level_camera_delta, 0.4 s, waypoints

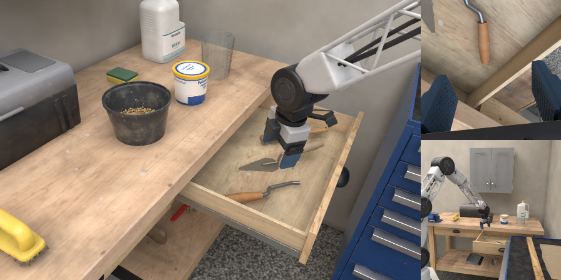R 193 498 640, -4 99 12, 33 13 -93, 80. Camera 1437, 3 60 80, 100 -5 0

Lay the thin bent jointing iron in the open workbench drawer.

done
